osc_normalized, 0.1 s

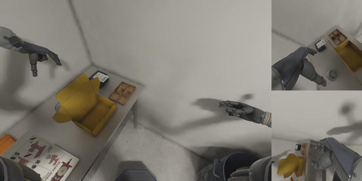R 420 -447 1062, 13 99 -8, 84 -16 -52, 42, tips 15 18 124, 24 75 125, 6 76 125, -10 40 66, -21 39 59. L 553 427 1198, -13 7 -99, -88 45 15, 96, tips 15 12 123, 24 -106 124, 6 -106 125, -10 -40 66, -22 -39 59. Base. Head 0 50. Camera 112 -1 1559, 64 0 -77, 0 -100 0

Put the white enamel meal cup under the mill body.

[0.000, 0.002, 0.001, 0.000, 0.000, 0.000, 0.11, 0.000, 0.000, 0.000, 0.000, 0.000, 0.000, 0.000, 0.000, 0.000, 0.000, 0.000, 0.000, 0.000, 0.000, 0.000, 0.000, 0.002, -0.001, 0.000, 0.000, 0.000, -1.00, 0.000, 0.000, 0.000, 0.000, 0.000, 0.000, 0.000, 0.000, 0.000, 0.000, 0.000, 0.000, 0.000, 0.000, 0.000, 0.000, 0.000, 0.000, 0.000, 0.000]
